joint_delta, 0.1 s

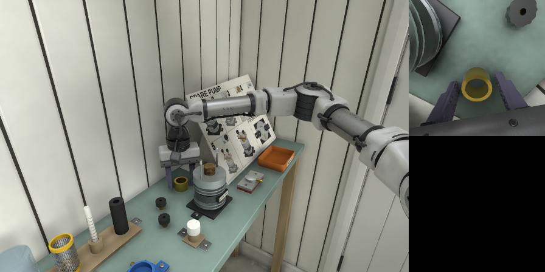R joints 34 99 -93 92 -82 87 -94, 780 113 21, 0 0 -100, 48 87 0, 56. Torso joints 526. Camera 276 469 445, 68 -61 -41, -67 -74 -2

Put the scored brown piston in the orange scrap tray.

R502519519499519518499499
